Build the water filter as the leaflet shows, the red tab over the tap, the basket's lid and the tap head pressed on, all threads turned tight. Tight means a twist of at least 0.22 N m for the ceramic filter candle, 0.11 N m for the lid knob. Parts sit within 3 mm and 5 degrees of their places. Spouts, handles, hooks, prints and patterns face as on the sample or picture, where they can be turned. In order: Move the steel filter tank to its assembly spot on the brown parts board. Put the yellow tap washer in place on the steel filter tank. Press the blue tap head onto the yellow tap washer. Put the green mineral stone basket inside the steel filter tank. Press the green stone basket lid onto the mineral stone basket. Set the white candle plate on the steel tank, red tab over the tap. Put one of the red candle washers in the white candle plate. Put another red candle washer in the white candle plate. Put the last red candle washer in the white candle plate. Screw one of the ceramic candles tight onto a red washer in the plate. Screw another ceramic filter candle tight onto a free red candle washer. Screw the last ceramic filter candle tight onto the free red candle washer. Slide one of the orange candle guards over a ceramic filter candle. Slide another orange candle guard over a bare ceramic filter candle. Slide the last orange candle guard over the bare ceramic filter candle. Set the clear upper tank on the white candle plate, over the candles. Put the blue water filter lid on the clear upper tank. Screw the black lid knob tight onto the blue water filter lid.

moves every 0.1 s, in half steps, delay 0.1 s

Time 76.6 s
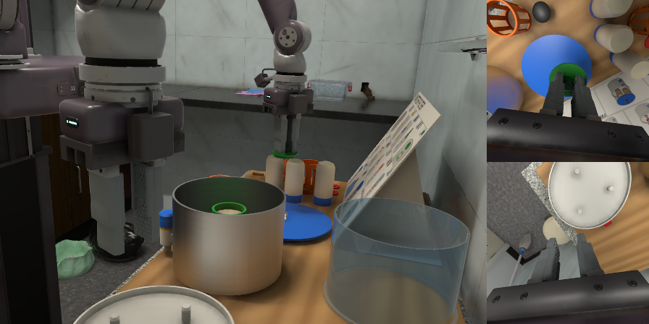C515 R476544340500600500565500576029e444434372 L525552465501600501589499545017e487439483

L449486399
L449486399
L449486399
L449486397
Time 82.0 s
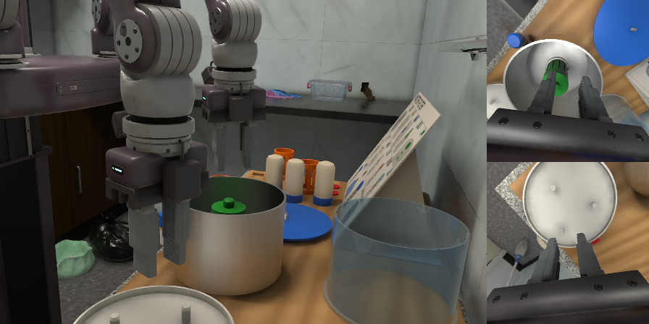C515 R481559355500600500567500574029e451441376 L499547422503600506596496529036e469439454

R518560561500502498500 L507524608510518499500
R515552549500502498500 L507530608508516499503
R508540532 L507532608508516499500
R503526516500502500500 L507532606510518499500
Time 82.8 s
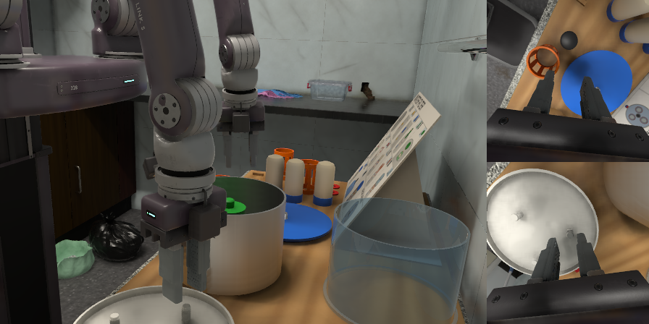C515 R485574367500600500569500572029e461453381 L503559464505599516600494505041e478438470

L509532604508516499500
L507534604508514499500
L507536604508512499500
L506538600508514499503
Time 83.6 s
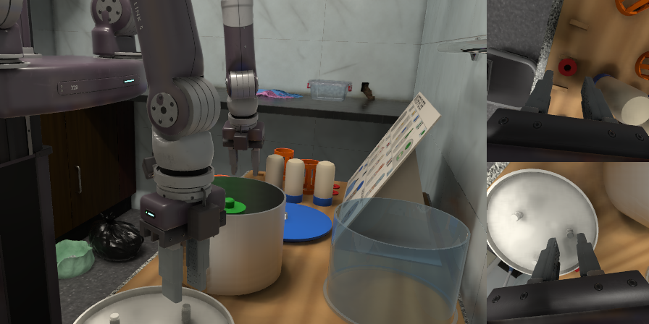C515 R485574367501600500569500572029e461453380 L507577506508596525598497480044e486453493

L498516504
hold
hold
hold
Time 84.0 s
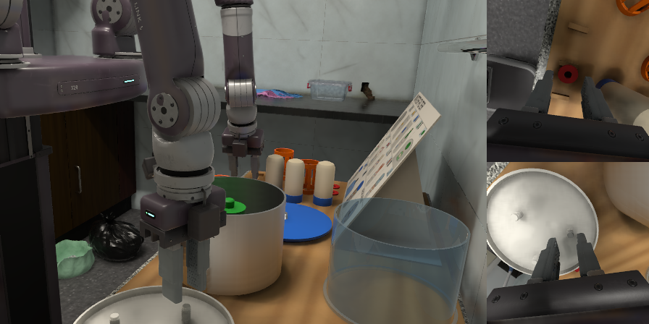C515 R485574367501600500569500572029e461453380 L507580507509596527597497477044e486458494

hold
hold
R500498502
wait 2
R498498502
hold
R498500502
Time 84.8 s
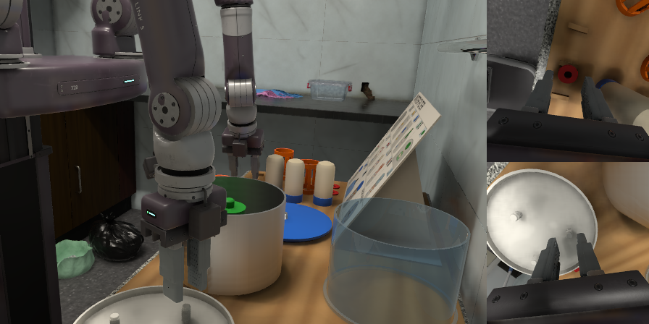C515 R485574368501600500569500572029e461453381 L507580507509596527597497477044e486458494

R498510502
R500522504
R500532504
R500540502
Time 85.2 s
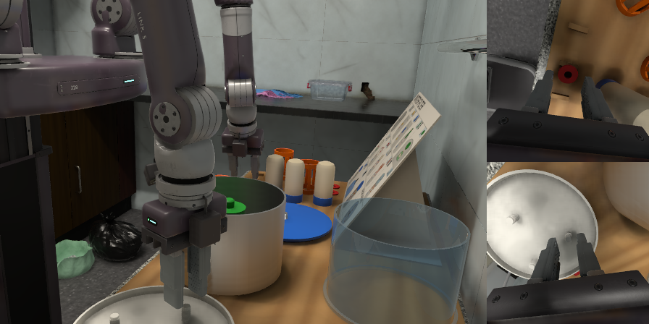C515 R485577368500600500569500572029e462455381 L507580507509596527597497477044e486458494

R498536502500502500500
R498526502
R500514500500500500500
R498504500
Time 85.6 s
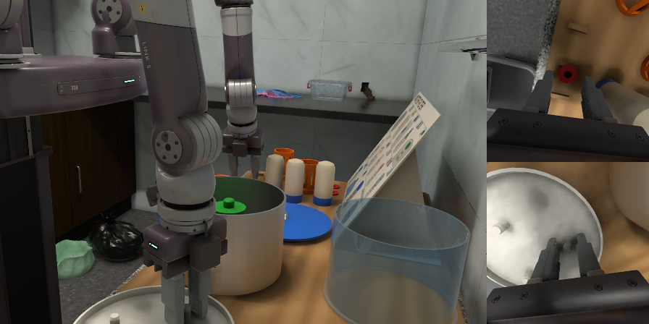C515 R485585368500600500570500572029e464461380 L507580507509596527597497477044e486458494

hold
R498496500500500500472
hold
hold
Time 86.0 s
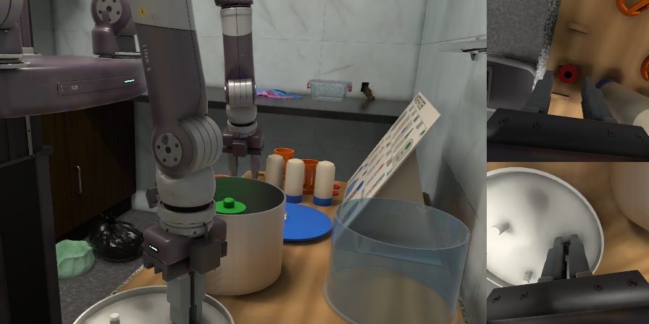C515 R485585368500600500570500572011e464462379 L507580507509596527597497477044e486458494

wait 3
R498490502
R498480502500498500500
R498470500500492500500
R498462500500484500500
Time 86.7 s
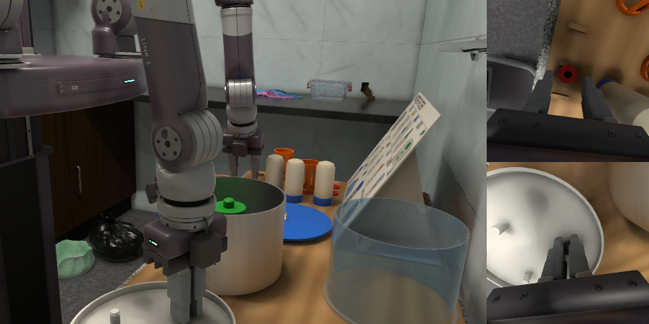C515 R485583368500600501569500573011e464461380 L507580507509596527597497477044e486458494

R498458500500474500500
R498462500498466500500
R498464500498464500500
R500464500500462500500
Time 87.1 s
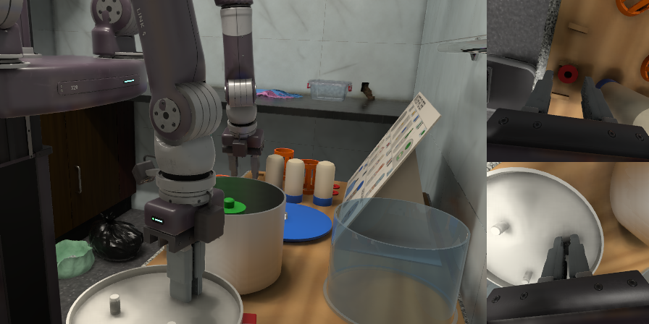C515 R485575368500600500552500585011e462454381 L507580507509596527597497477044e486458494

R498462500500462502500
R498464500500462502500
R498464502500462500500
R498462500498464500500
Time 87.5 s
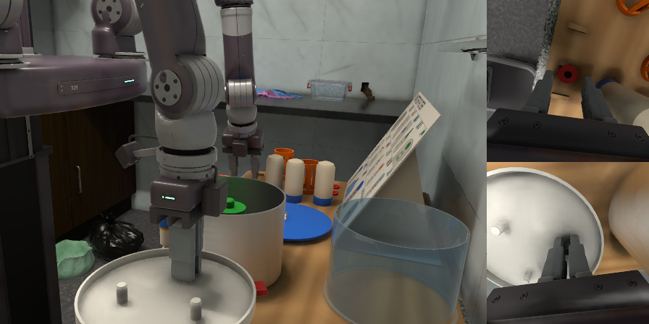C515 R485567368500600501525499597011e460448382 L507580507509596527597497477044e486458494

R498462500498464500500
R498464502500462500500
R500464500500462500500
R500464500500464500500
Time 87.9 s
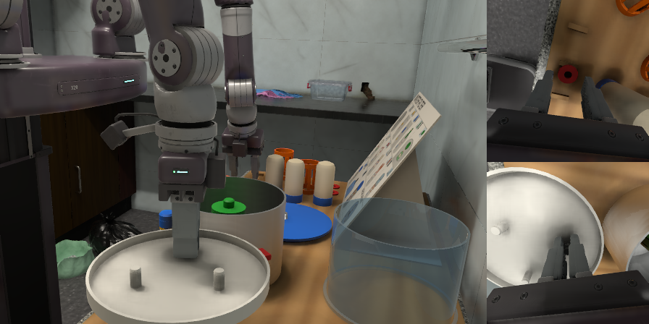C515 R485560368501600500497500600011e457442384 L507580507509596527597497477044e486458494

R498464500498464500500
R498464500498462500500
R498464502500462500500
R498466502500464500500
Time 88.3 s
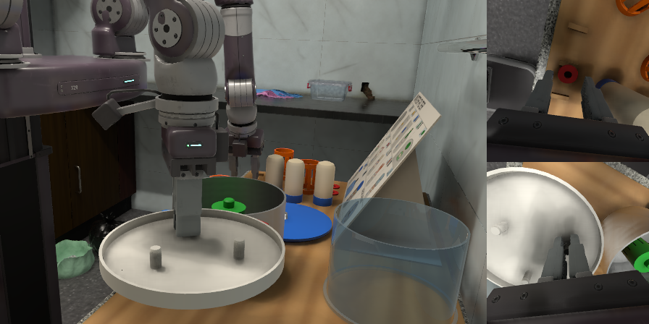C515 R485553368500600500469500595011e454437385 L507580507509596527597497477044e486458494

R498468504498464500500
R500472506498462500500
R503474510500462500500
R503478512500462500500
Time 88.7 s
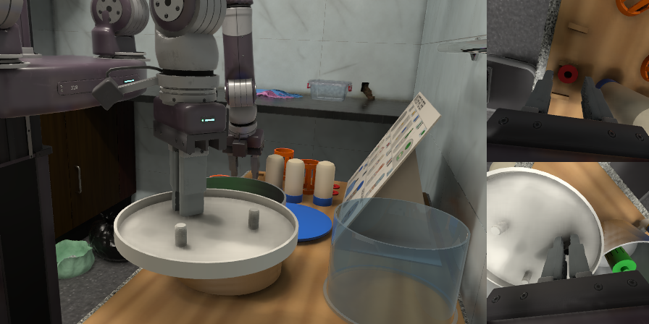C515 R485547369500600500447500585011e451432387 L507580507509596527597497477044e486458494

R503480514500464500500
R505484518500464500500
R505486520498462500500
R505490520498462498500
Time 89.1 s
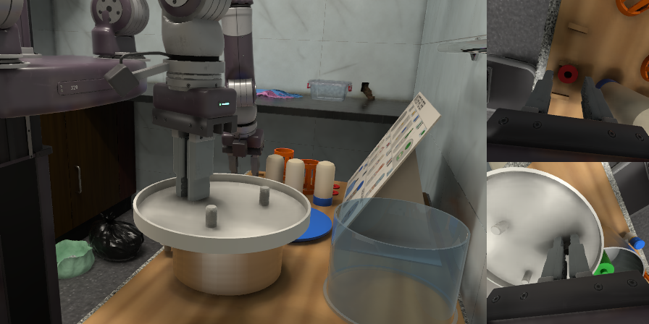C515 R487544372500600501425500566011e450430390 L507580507509596527597497477044e486458494

R508492524500464498500
R510496525500464500500
R510498527500462500500
R510502529500462498500
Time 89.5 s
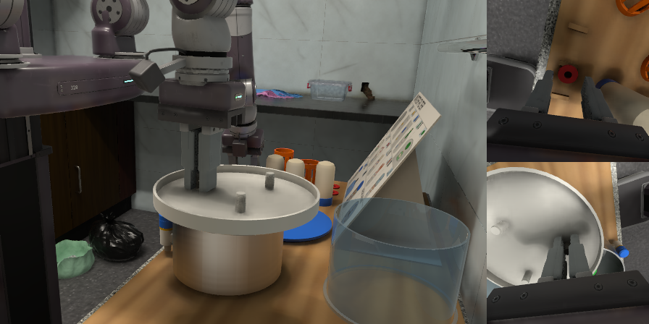C515 R489543377500600500408500539011e451429393 L507580507509596527597497477044e486458494

R510504531500462498500
R510504531500464500500
R510504531500464500500
R510504531500462498500
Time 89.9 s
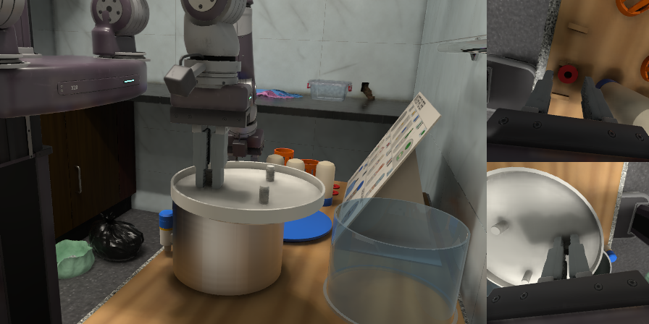C515 R491544384500600500401500512011e453430396 L507580507509596527597497477044e486458494

R510504531500462498500
R508504532500462498500
R510504531500464498500
R510504531500464500500
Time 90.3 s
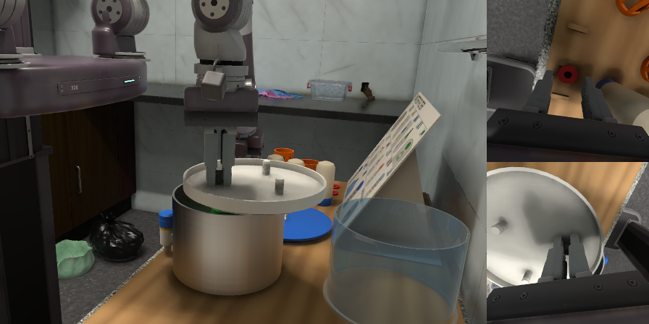C515 R493545390500600500401500486011e455431400 L507580507509596527597497477044e486458494

R510504531500462500500
R510504531500462498500
R510504531500464498500
R510502531500464500500
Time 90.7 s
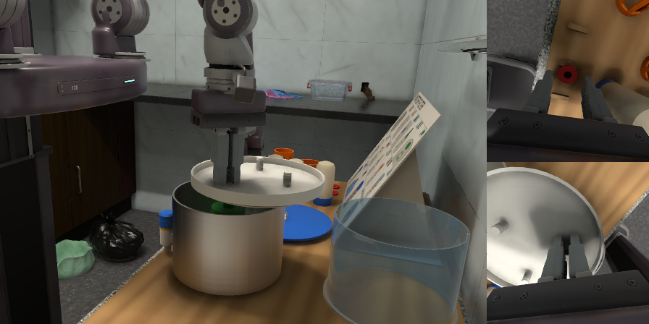C515 R496547397500600499410500456011e457432404 L507580507509596527597497477044e486458494

R510502527502466500500
R508502524502472498500
R503502516500482498500
R501500510500488500500
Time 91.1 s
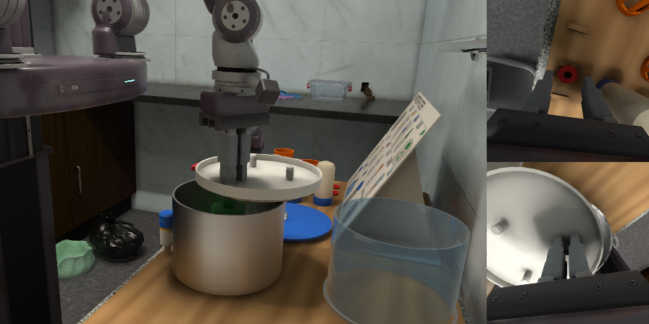C515 R498548403500600499423500436011e459433407 L507580507509596527597497477044e486458494

R500498506
hold
R498496500502500498500
hold
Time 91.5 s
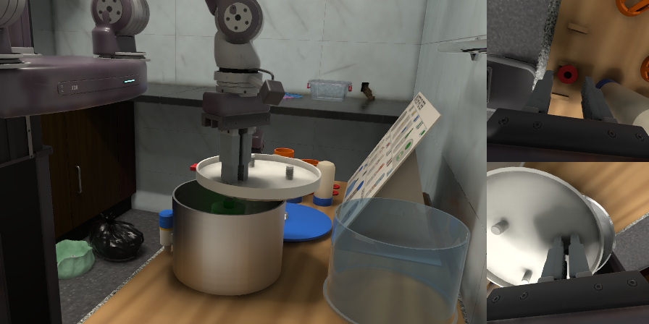C515 R499548404500600499425500434011e460434408 L507580507509596527597497477044e486458494

hold
R492498499
R486500497
R474502496
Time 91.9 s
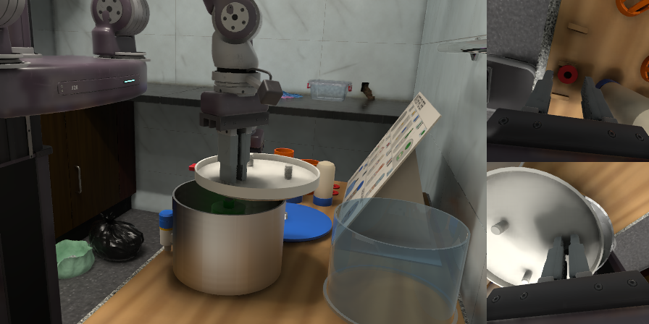C515 R498548404501600500425500433011e459433408 L507580507509596527597497477044e486458494

R463504492500498500500
R459504491
R459504493
R470506494
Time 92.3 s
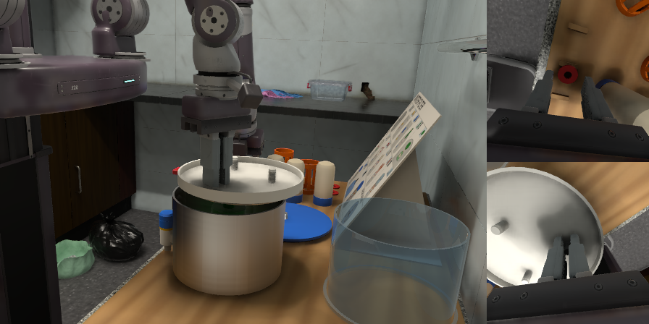C515 R491550402501600500426500433011e457432407 L507580507509596527597497477044e486458494

R484506497
R492502499
hold
hold
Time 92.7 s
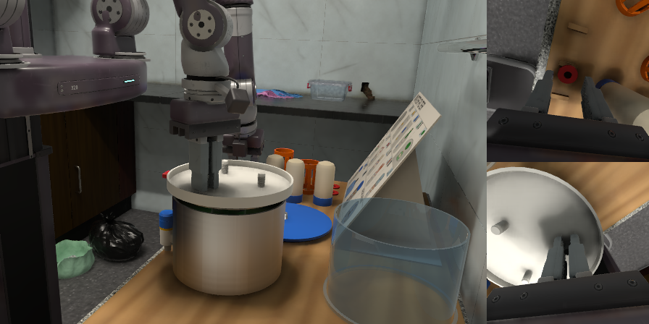C515 R488551401500600500426500433011e456432406 L507580507509596527597497477044e486458494

hold
R498500502
R498502502
R498506502
R498510500
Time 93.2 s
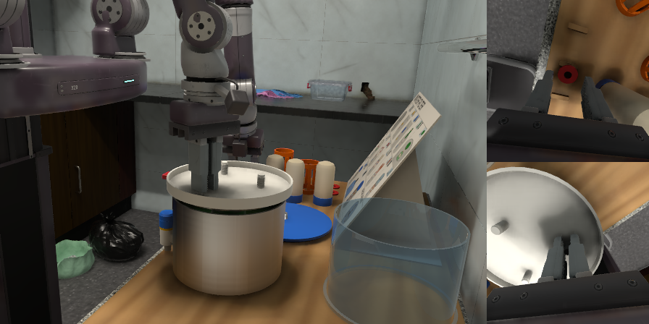C515 R488552402500600500426500433011e456432406 L507580507509596527597497477044e486458494

R498510500
R498508500
R500504500
hold
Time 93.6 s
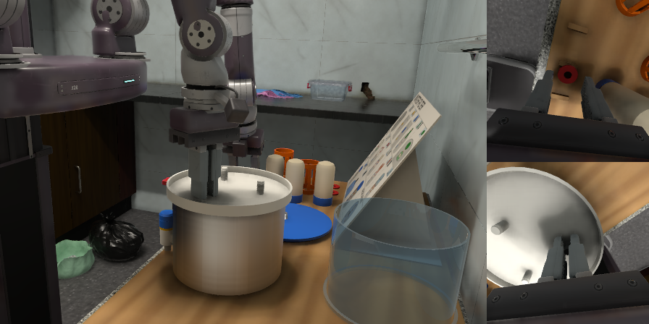C515 R488554402500600500426500433011e458434406 L507580507509596527597497477044e486458494

hold
hold
R498498500500500500515
hold
hold
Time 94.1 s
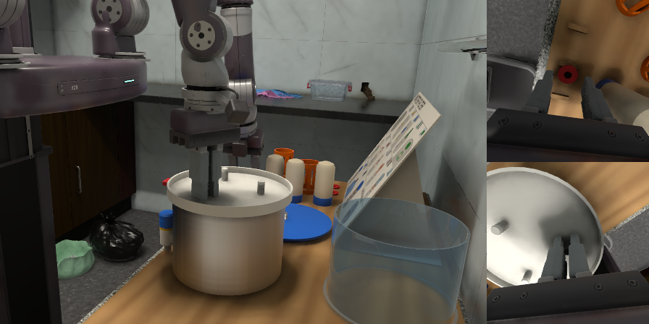C515 R488554402500600500426500433013e458434406 L507580507509596527597497477044e486458494

hold
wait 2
R498488500 L498500500
R496474498 L500502500
R495458490500510500500 L500504502
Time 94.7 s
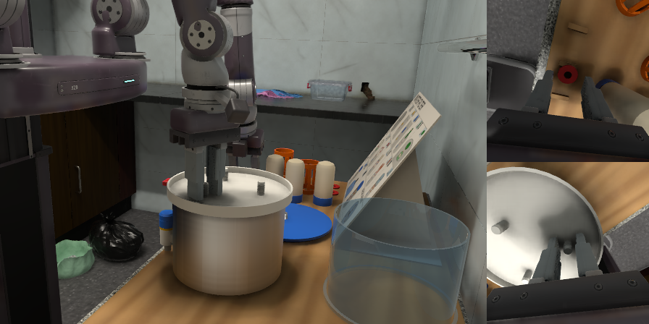C515 R488554402500600500426500433026e458434406 L507580507509596527597497477044e486458494

R496450476500520500500 L498504502
R495456446500526500500
R493466416500528500500 L498502500502502500500
R494476400500526500500 L500506500
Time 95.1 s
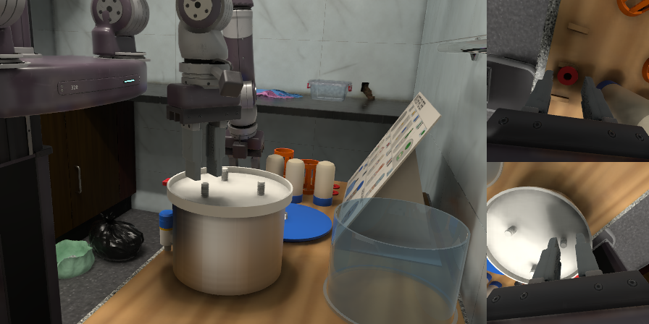C515 R487545396501600500418500442026e452428403 L507582507509596527597497477044e486459494

R493482396500522500500 L500510502
R491486398498522500500 L500510502
R489488398498524502500 L498510504
R491488398498522500500 L496510504
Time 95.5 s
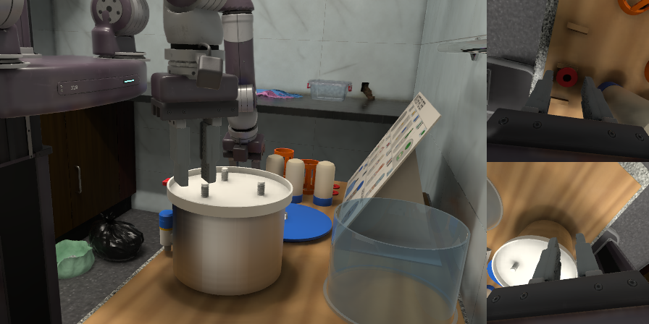C515 R486541375501600501409501458026e449427392 L507584507509596528597497476044e487461494

R491492396498520500500 L498508504
R491494396498520500500 L500506502
R491498398498524500500 L500504502
R494506410498530500500 L500504502
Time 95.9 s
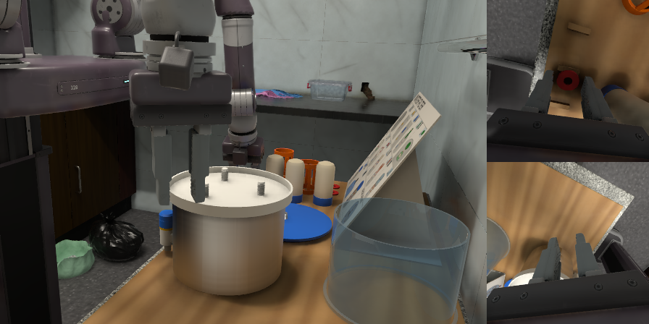C515 R485539356501600501404501471026e447431381 L507586508509596528597498476044e487463495

R493516426498534500500 L498504502
R495524456498526500500 L498504502
R497524486498516500500 L498502502
R500514500
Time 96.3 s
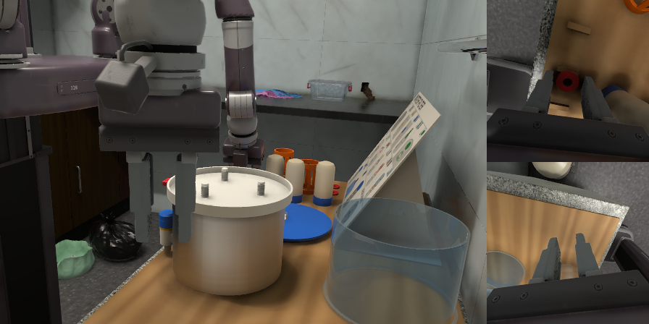C515 R484542337501600500400501494026e447437372 L508587508509596528597497476044e487464495

L498500502
R498500502
L498500502500500500481
hold
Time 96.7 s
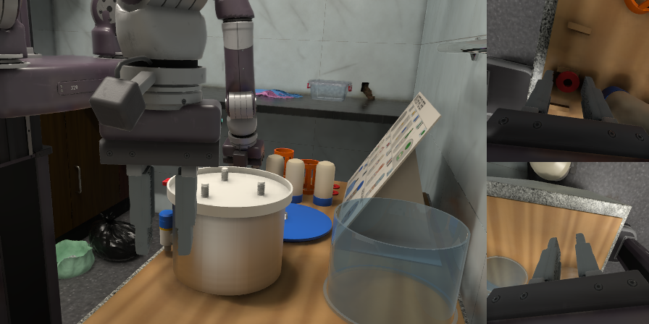C515 R484544337500600500400500497026e448438371 L507587508509596528597497476044e487464495

hold
hold
L500498500500500498492
hold
L498500502500500500500
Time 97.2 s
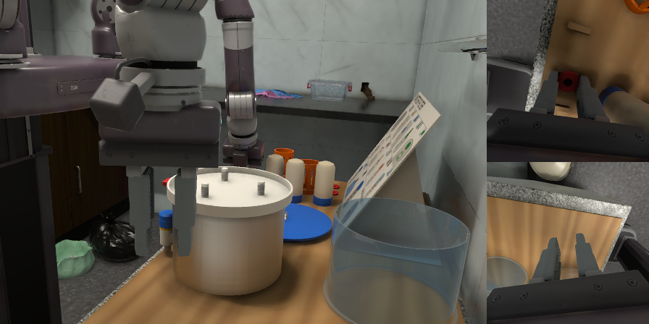C515 R484544337500600500400500497026e448438371 L508587508510596528597497476031e487464495

hold
hold
hold
hold
L498486502
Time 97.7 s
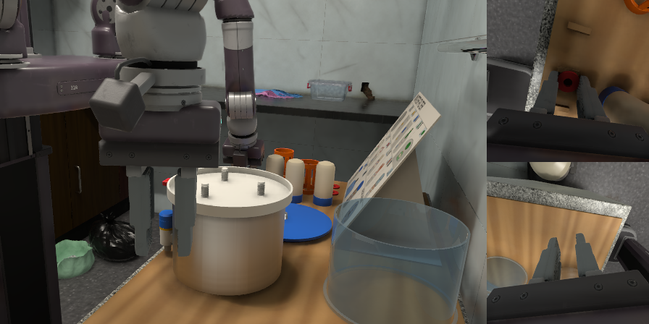C515 R484544337500600500400500497026e448438371 L508587508510596528597497476031e487464495

L498468498
L499444486496500500500
L498428470494500502500
L500428442492500505500
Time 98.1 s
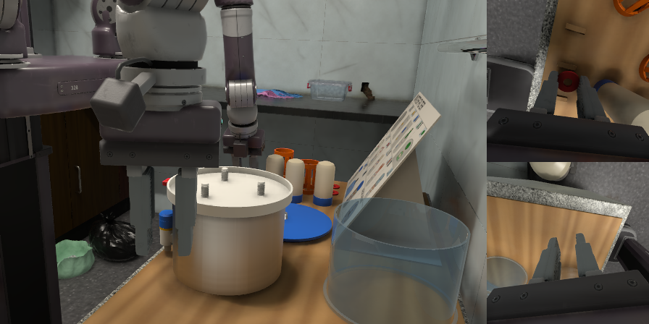C515 R484544337500600500400500497026e448438371 L508581507510596527597497476031e486458494

L501440416492500505500
L502450402492500505500
L501456398492498505500
L499458396492498505500
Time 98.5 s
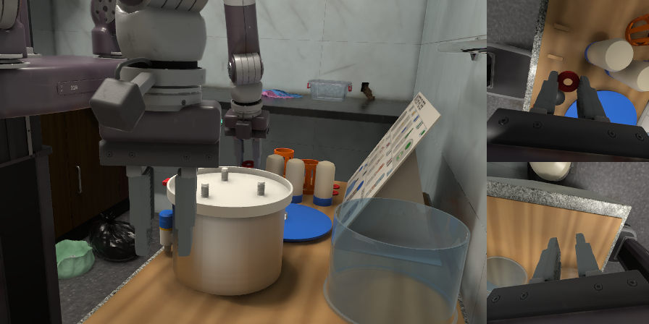C515 R484544337500600500400500497026e448438371 L508566488508597522597498476031e486444484

L499460394492500505500
L501460394490500505500
L501458394490500503500
L501458394490500503500
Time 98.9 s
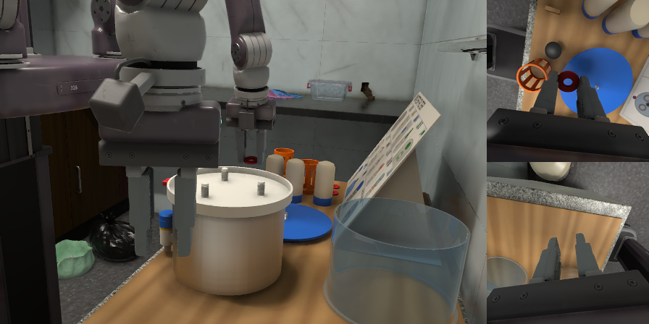C515 R484544337500600500400500497026e448438371 L509557465505598517597499477031e483438472

L501458394490500505500
L501458396492500505500
L501458396492500505500
L501458394490500505500
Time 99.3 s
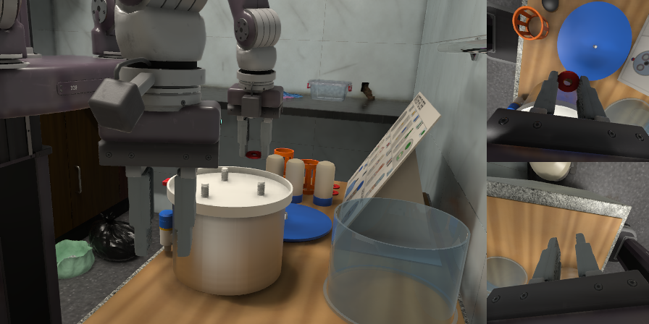C515 R484544337500600500400500497026e448438371 L509549445503599512597500477031e477435464

L501458394490500503500
L501458394492500503500
L501462396492500503500
L502480406490500503500
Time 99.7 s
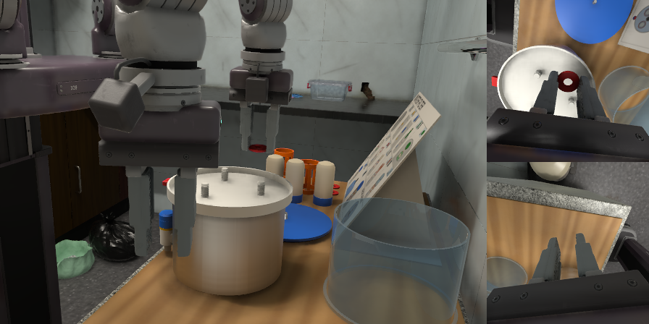C515 R484544337500600500400500497026e448438371 L510539420501600507597501477031e474437457

L501500422488500503500
L501518454
L499524486496500502500
L498516500
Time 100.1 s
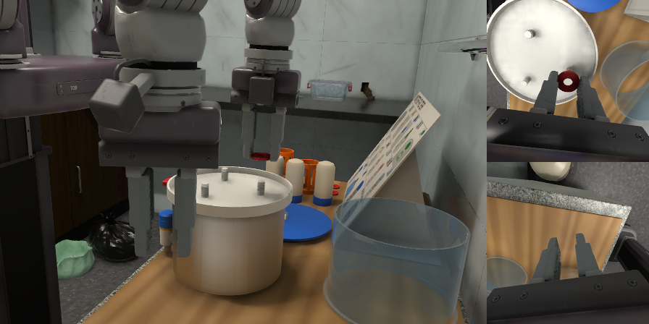C515 R484544337500600500400500497026e448438371 L510539406499600502597501477031e474444451

hold
hold
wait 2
L498500504
L500500506
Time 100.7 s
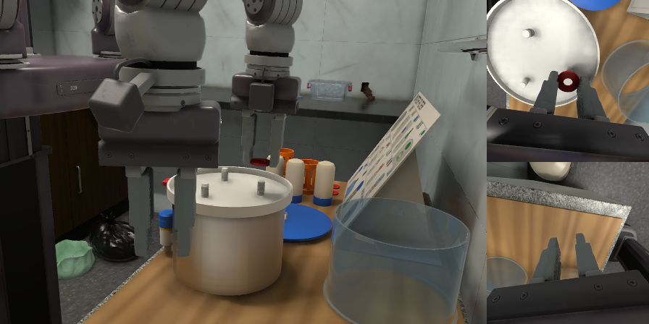C515 R484544337500600500400500497026e448438371 L510542406498600501597502477031e475445450

hold
hold
hold
L498508500498500498500
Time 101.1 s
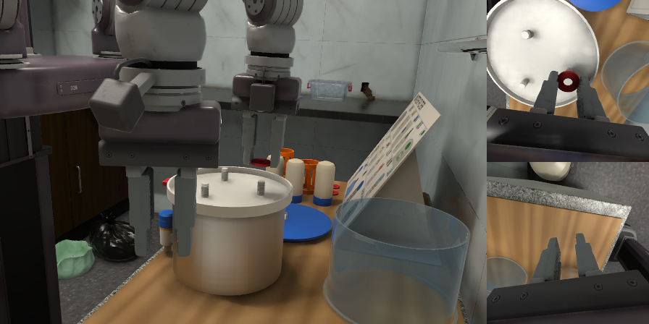C515 R484544337500600500400500497026e448438371 L510542406498600501597502477031e475445450

L500518500
L500522500
L500522500500500498500
L500520500
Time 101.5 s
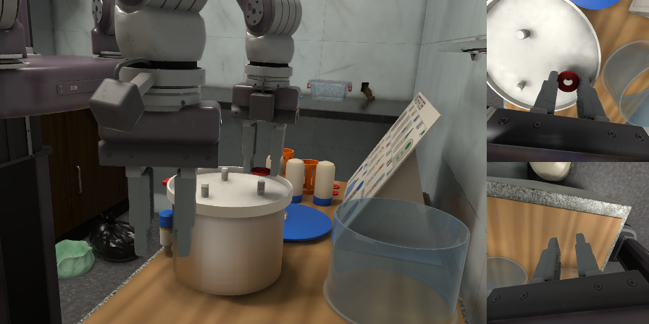C515 R484544337500600500400500497026e448438371 L511546406499600501597501477031e475447449

L498518502
L498520502
L498520502
L498520502
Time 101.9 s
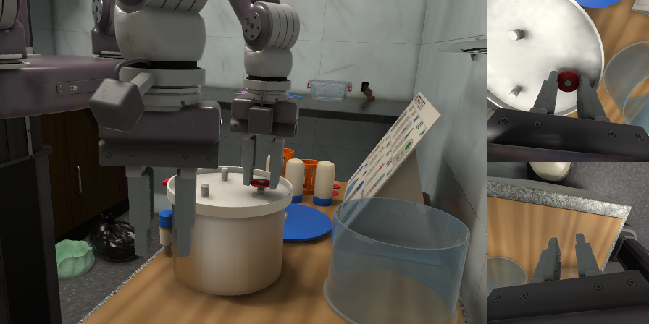C515 R484544337500600500400500497026e448438371 L511551405500600501597500477031e476450448

L498520502
hold
hold
L498498504
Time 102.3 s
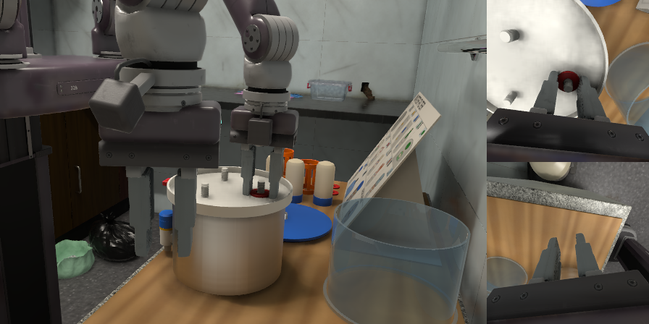C515 R484544337500600500400500497026e448438371 L511554405500600501597500477031e477453447

hold
L500498502498500500512
L500498502
hold
hold
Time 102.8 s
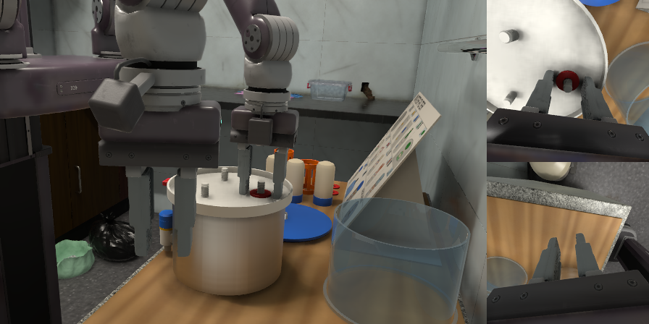C515 R484544337500600500400500497026e448438371 L511554405500600500597500477043e477453448

hold
hold
L498486502
L498472504500498500500
L503454512500488500500
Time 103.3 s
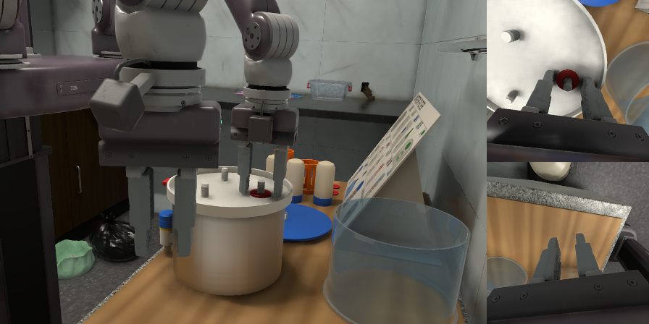C515 R484544337500600500400500497026e448438371 L511553405500600500597500477043e477452448

L510446527500476500500
L526458554500466498500
L539482582502462500500
L546496595502460500500
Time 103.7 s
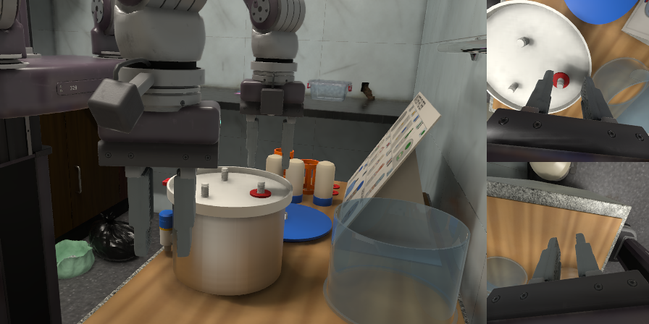C515 R484544337501600500400500497026e448438371 L515544413501600500600499496043e477444453

L549502599500460500500
L547504599500460500500
L546504597502458500500
L546502597502458500500
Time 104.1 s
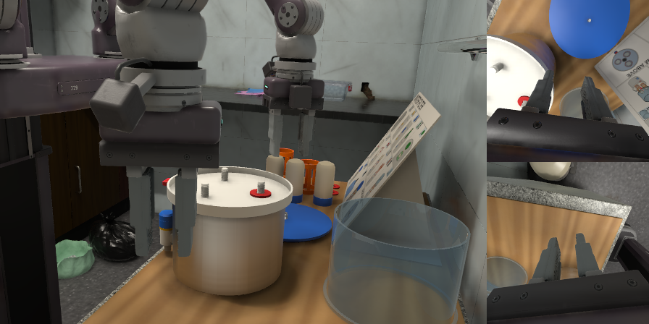C515 R484544337500600500400500497026e448438371 L525544434500600500597500526043e483440464

L548502597500460498500
L547504599500460498500
L547504599502458500500
L548504597502458500500
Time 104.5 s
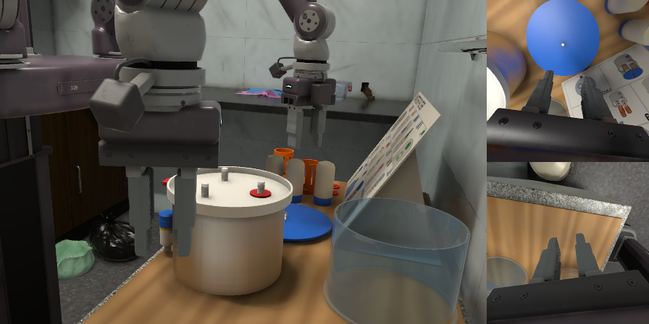C515 R484544337500600500400500497026e448438371 L535545455500600500584500554043e489439475

L548504597502458500500
L546504597502460498500
L548504597500460498500
L548504597500458500500
